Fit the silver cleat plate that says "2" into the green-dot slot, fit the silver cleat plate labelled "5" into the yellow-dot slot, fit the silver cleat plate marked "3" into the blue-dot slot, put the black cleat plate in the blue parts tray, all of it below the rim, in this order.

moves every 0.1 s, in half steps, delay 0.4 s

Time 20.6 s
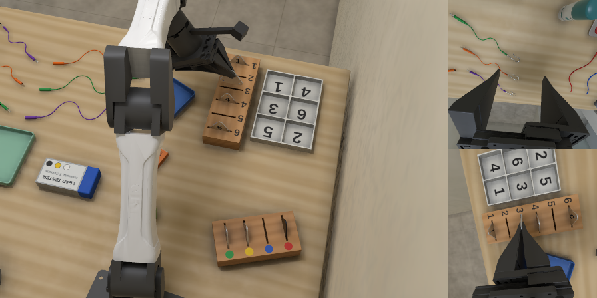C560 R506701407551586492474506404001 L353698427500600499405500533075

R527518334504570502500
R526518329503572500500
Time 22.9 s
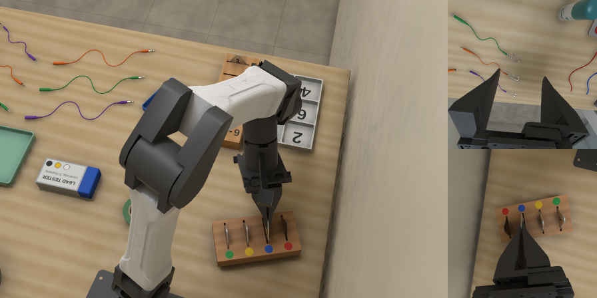C560 R522708328513587452401506485001 L353698427500600499405500533075

R499520498
R499520498
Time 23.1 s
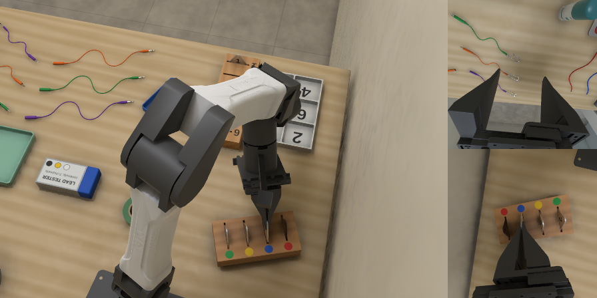C560 R521710328513587452401506485001 L353698427500600499405500533075

R499514498
hold
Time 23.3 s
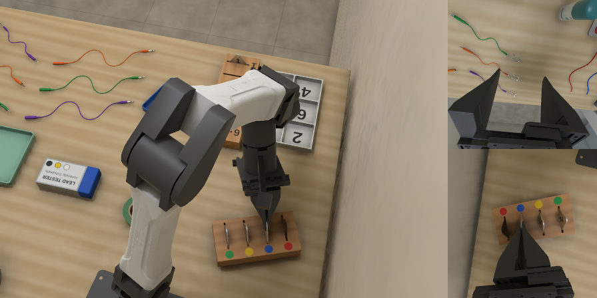C560 R521711328513587452401506485001 L353698427500600499405500533075

hold
R498500501500500500521
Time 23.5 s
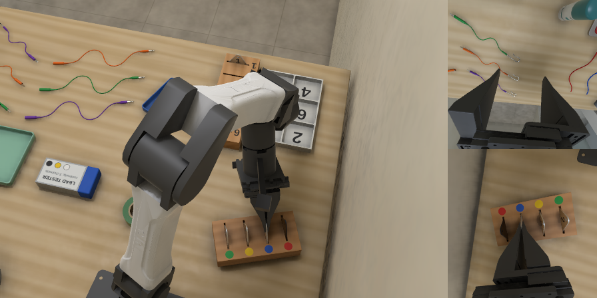C560 R521713328513587452401506485001 L353698427500600499405500533075

R500492500
R501484502502500499500
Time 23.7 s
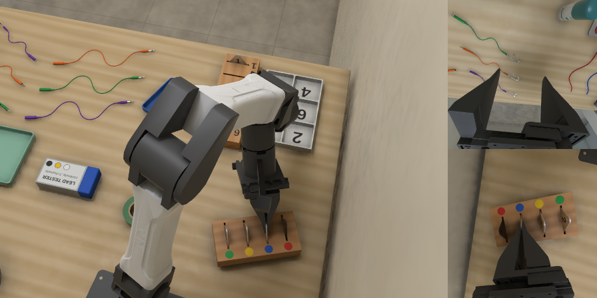C560 R521714328513587452401506485001 L353698427500600499405500533075

R501476504
R504466505
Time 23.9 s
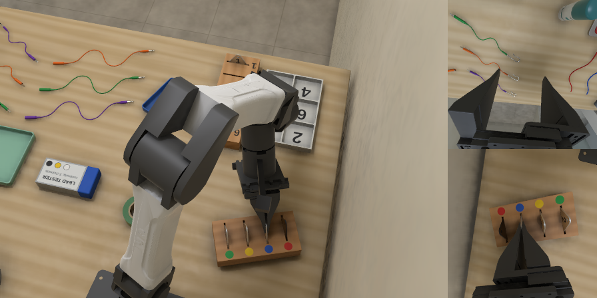C560 R521714328513587452401506485003 L353698427500600499405500533075

R507460505506500501500
R523462507522502506500
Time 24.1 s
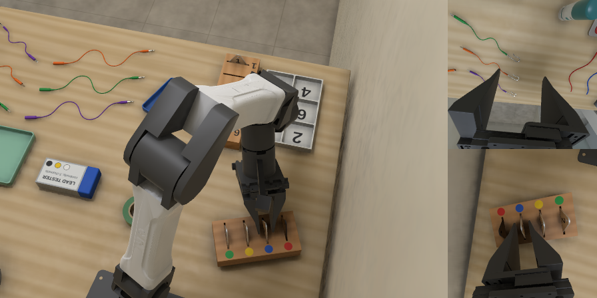C560 R521713327513586451401506485022 L353698427500600499405500533075

R542472508542502508500
R549484505552500508500
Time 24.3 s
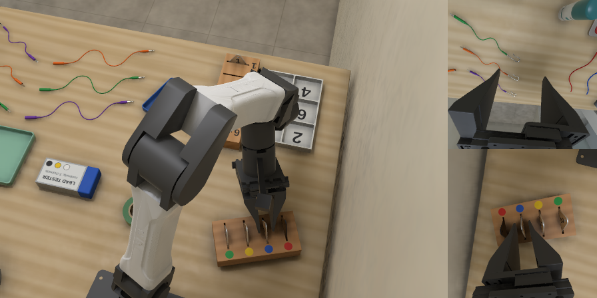C560 R521711328513587452401506485022 L353698427500600499405500533075

R545494503551498506500
R531502504535496503500
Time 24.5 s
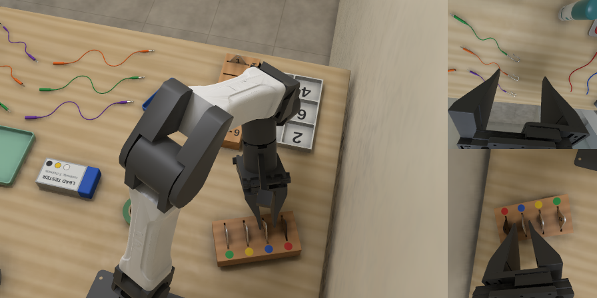C560 R522708328513587453401506485022 L353698427500600499405500533075

R516508500
hold
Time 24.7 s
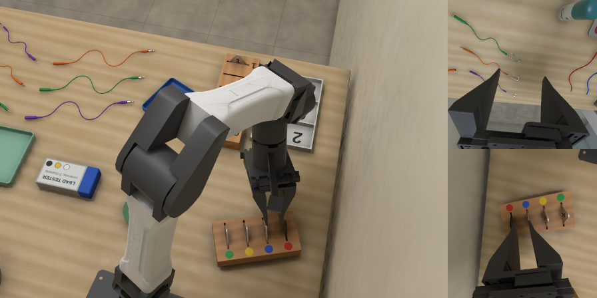C560 R526706329509593465401505487022 L353698427500600499405500532075

hold
hold
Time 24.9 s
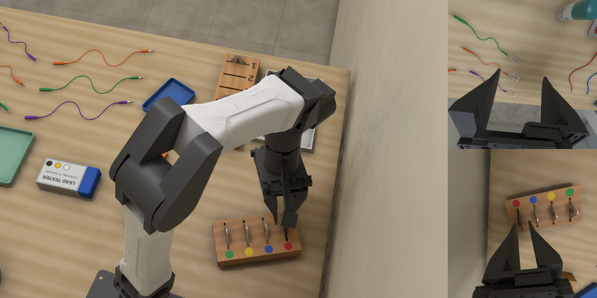C560 R529706329508597479401505487022 L353698427500600499405500533075

R502508499500502500500
R502516496
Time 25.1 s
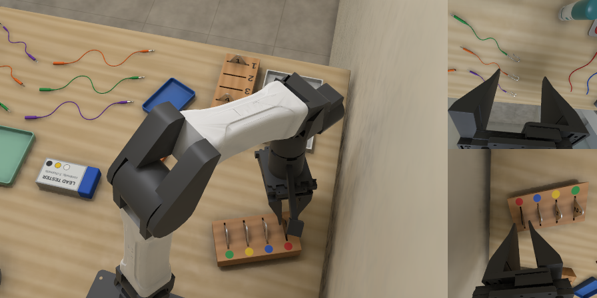C560 R531707329508598483401505486022 L353698427500600499405500533075

R502526496499502498500
R500534497
R499536498
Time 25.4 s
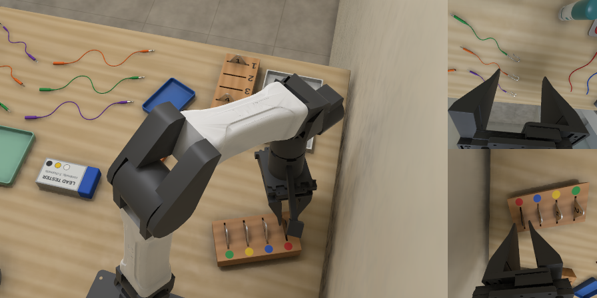C560 R531707329508598483401506486022 L353698427500600499405500533075

R500530497
R500518497
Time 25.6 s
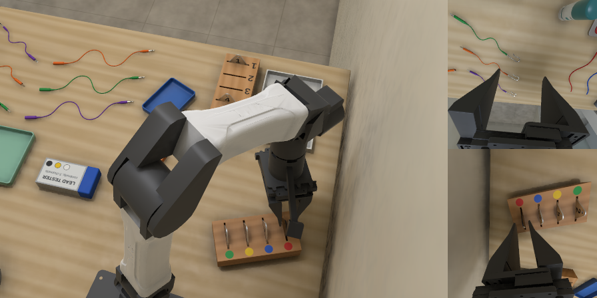C560 R531708329508598483401506487022 L353698427500600499405500533075

hold
hold
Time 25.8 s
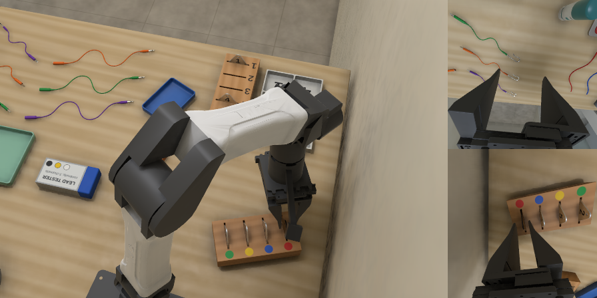C560 R531711329509598483401507487022 L353698427500600499405500533075

R499504498498500501478
hold
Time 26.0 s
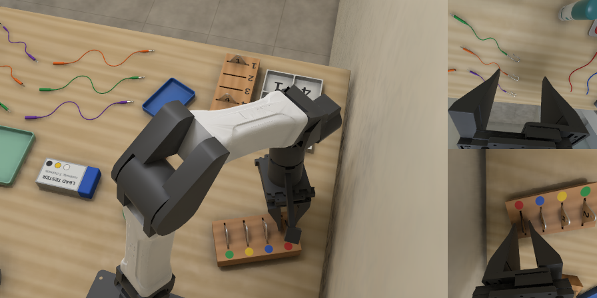C560 R531713329509598483401506487022 L353698427500600499405500533075

R500504497
R502504499500502500500
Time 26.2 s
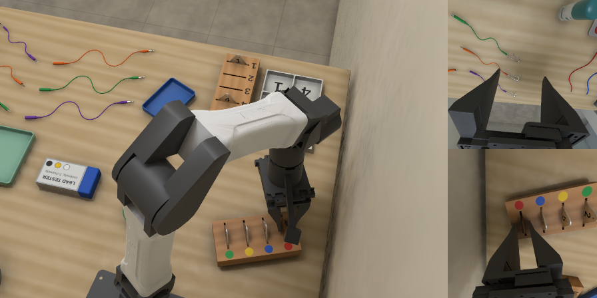C560 R531713329509598483401507487022 L353698427500600499405500533075

hold
hold
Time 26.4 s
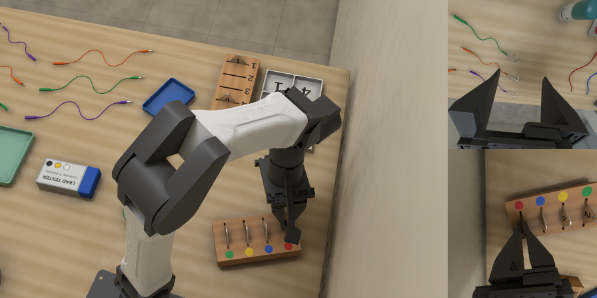C560 R531714329508598483401506487002 L353698427500600499405500533075

R500488500500500500500
R501472502502500499500
R502454503
R502444506502500496500
R494442518502494493500
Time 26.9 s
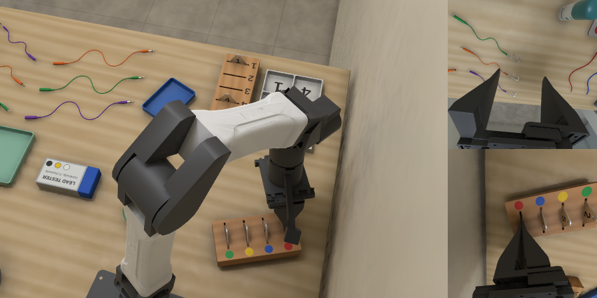C560 R531714329508598483401506487001 L353698427500600499405500533075

R483448531503488490500
R466462554503478485500
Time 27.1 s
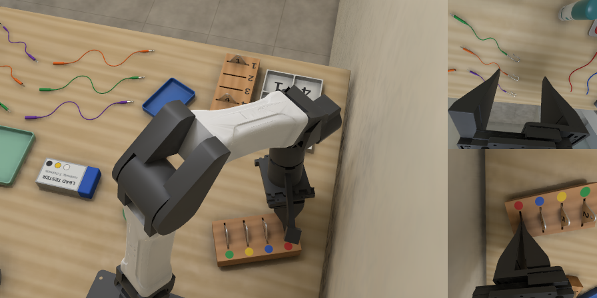C560 R531712329508598483401506487001 L353698427500600499405500533075

R452478575505470481500
R437488595507462474500
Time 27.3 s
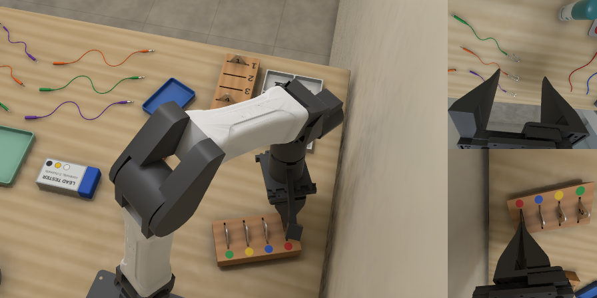C560 R531708329509598483401506487001 L353698427500600499405500533075

R421494610511456469500
R411494626516452465500
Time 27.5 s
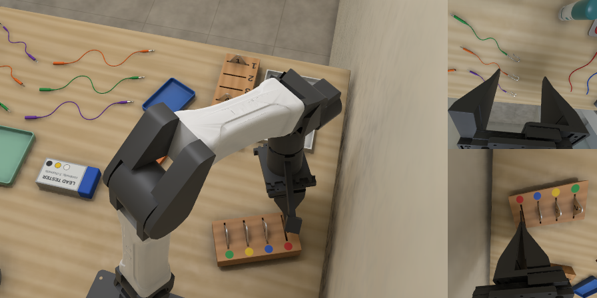C560 R530704331511598484402509484001 L353698427500600499405500533075

R402492638518448465500
R399488643522446467500
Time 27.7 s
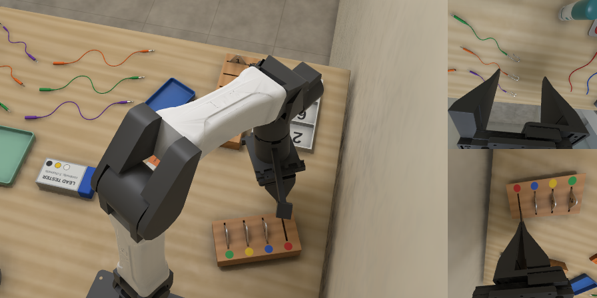C560 R526701337518598487404514477001 L353698427500600499405500533075

R392488648525444467500
R392494644525446470500
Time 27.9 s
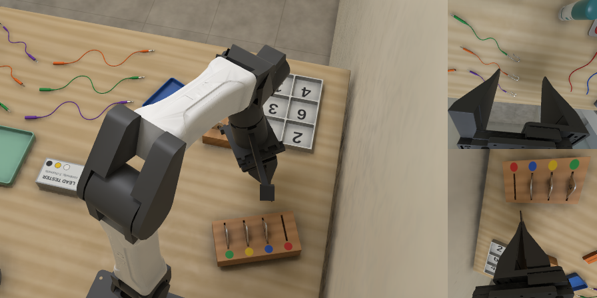C560 R520701347527596492409523465001 L353698427500600499405500533075

R391500639525448470500
R398508629524450476500
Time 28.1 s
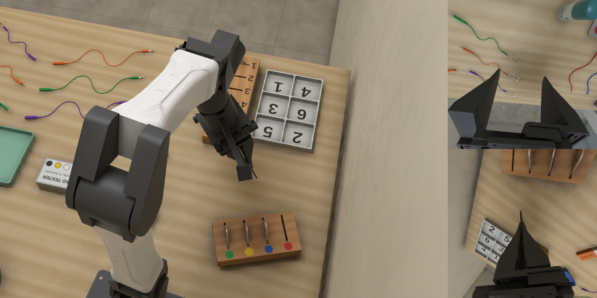C560 R512701358537593502418534454001 L353698427500600499405500533075

R406516617525454480500
R418526603523460484500
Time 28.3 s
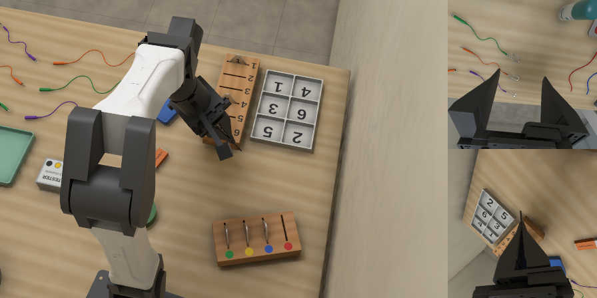C560 R503699371545588516430546445001 L353698427500600499405500533075

R433538583520468490500
R451544561514476492500
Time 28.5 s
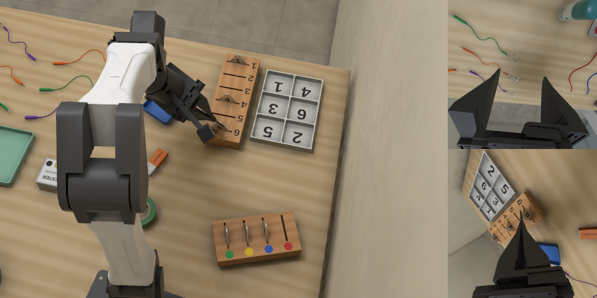C560 R494699383549582530444555439001 L353698427500600499405500533075

R466546542511484494500
R480538523
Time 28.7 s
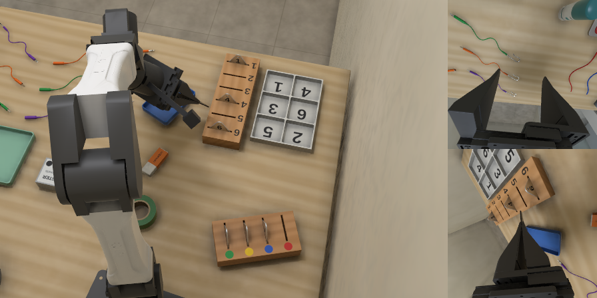C560 R485700394548577543456563436001 L353698427500600499405500533075

R490528510
hold
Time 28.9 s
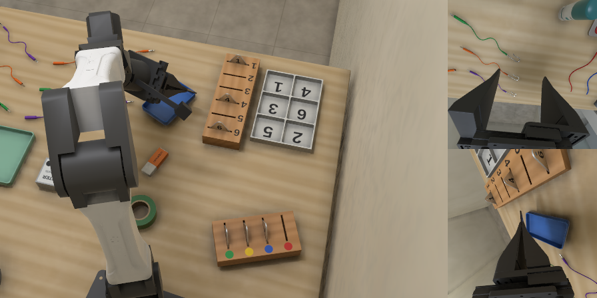C560 R479703402546572552465569437001 L353698427500600499405500533075

hold
hold
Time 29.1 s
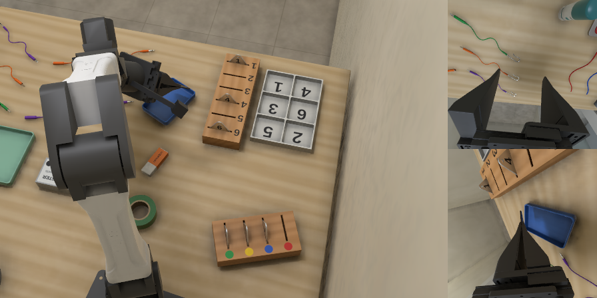C560 R476707406544569557469572437001 L353698427500600499405500533075

R497512500499498498500
R497518500
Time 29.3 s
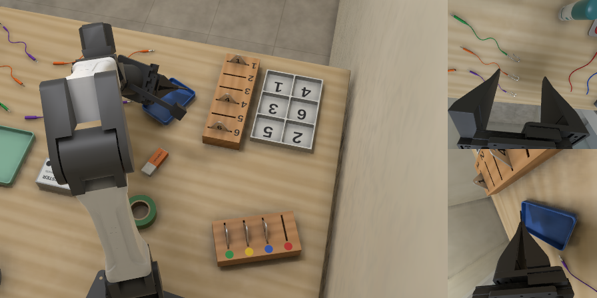C560 R475709407544568559470572438001 L353698427500600499405500533075

R497526500
R498528501
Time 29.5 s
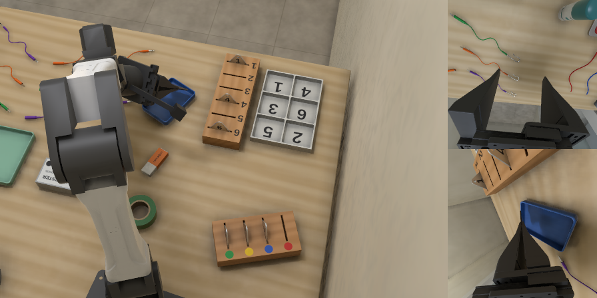C560 R475710407543568559470573438001 L353698427500600499405500533075

R498526501
R498522501
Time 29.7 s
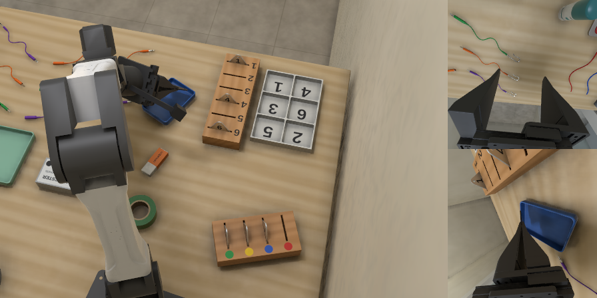C560 R475711407543568559470572438001 L353698427500600499405500533075

R498514501500498500500
hold
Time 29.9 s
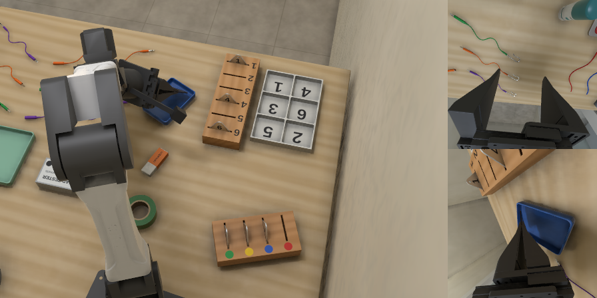C560 R475713407543568559470572438001 L353698427500600499405500533075

hold
R498510497
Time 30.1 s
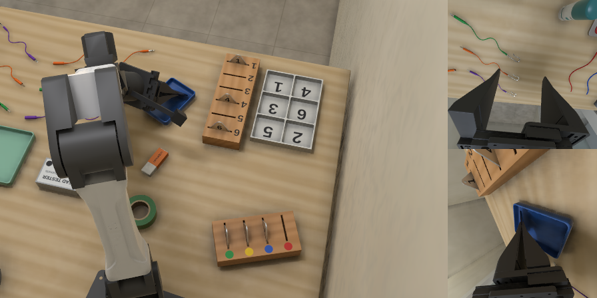C560 R475715407543568559470572438001 L353698427500600499405500533075

R498510497497498500510
R499512496497498500509
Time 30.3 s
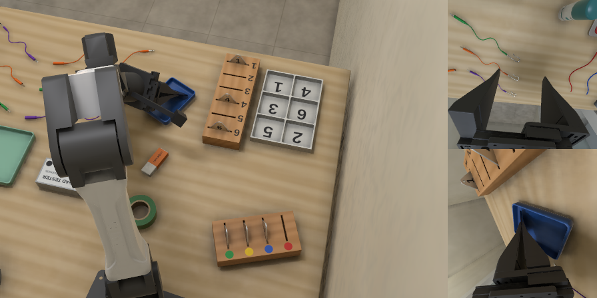C560 R475715408543568559470573438001 L353698427500600499405500533075

R502514496497500500509
R498512494500500500500
R493506491503500500500
R494504482
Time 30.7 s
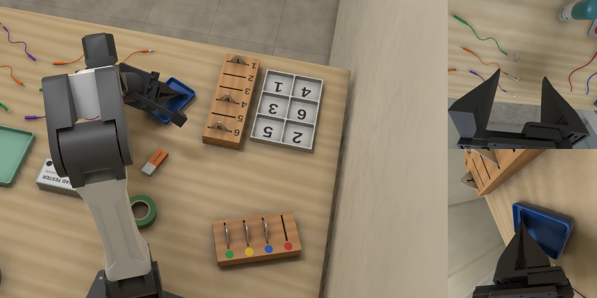C560 R475715408543568560471573438007 L353698427500600499405500533075

R491502476
R489498473
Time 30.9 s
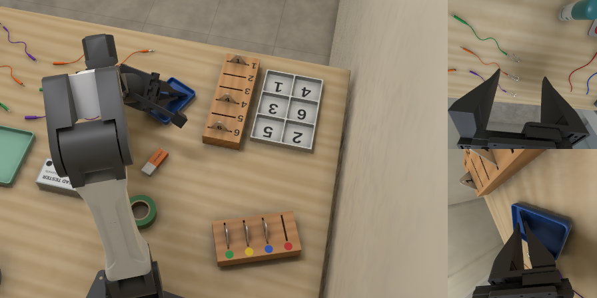C560 R475716407543568559470573438014 L353698427500600499405500533075

R489496473500500500500
R490482480
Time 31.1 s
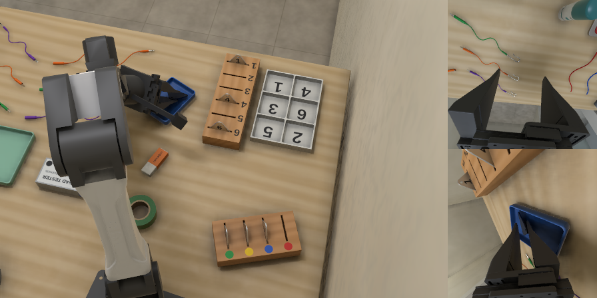C560 R475717407543568559470573438016 L353698427500600499405500533075

R493464488500500503506
R494444489493500508500
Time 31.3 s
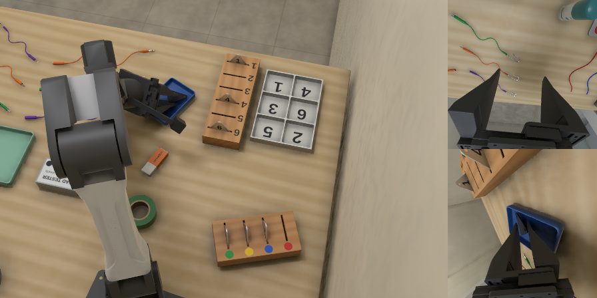C560 R474717405543568560470573439016 L353698427500600499405500533075

R491428489485500514516
R487424490473498521500
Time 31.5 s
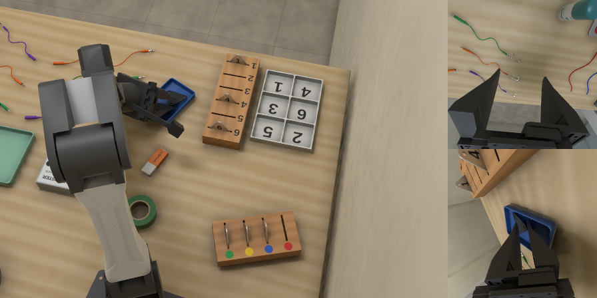C560 R473717402543568560470573438016 L353698427500600499405500533075

R490428487465498527514
R493432485459498529500
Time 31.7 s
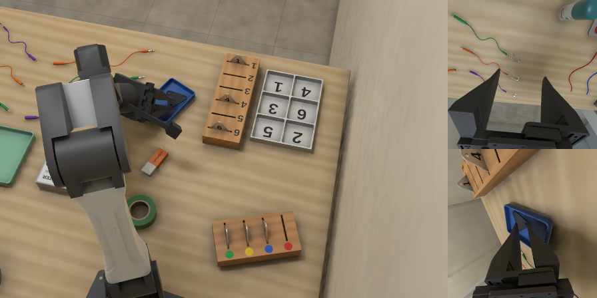C560 R473715401543568559470573438022 L353698427500600499405500533075

R493432485461500528508
R493444488467500523500
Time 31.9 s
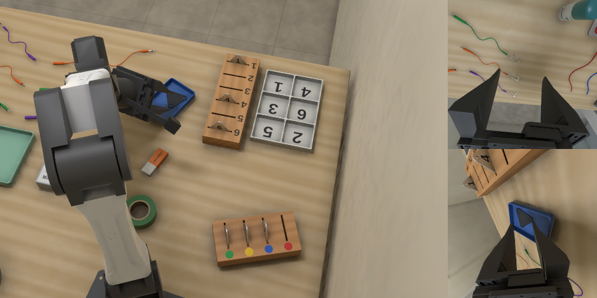C560 R472710400541572556468569435038 L353698427500600499405500533075

R493462488474500518500
R497480490
